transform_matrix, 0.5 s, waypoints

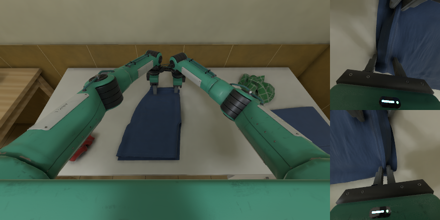R 749 -68 818, 0 0 -100, 100 0 0, 11. L 754 60 816, -12 0 -99, -99 1 12, 47. Base. Head 0 54. Camera 129 0 1476, 58 0 -82, 0 -100 0
right matrix: -0.003 1.000 0.005 0.749 1.000 0.003 0.004 -0.068 0.004 0.005 -1.000 0.818; gripper: 0.011
left matrix: -0.006 -0.992 -0.122 0.754 -1.000 0.006 0.000 0.060 0.001 0.122 -0.992 0.816; gripper: 0.047
base: 0.000 0.000 0.000
head: 0.000 0.950

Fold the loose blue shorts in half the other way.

right matrix: -0.003 1.000 0.007 0.749 1.000 0.003 0.003 -0.069 0.003 0.007 -1.000 0.815; gripper: 0.007
left matrix: -0.006 -0.988 -0.157 0.748 -1.000 0.006 0.000 0.060 0.001 0.157 -0.988 0.813; gripper: 0.041
head: -0.001 0.950
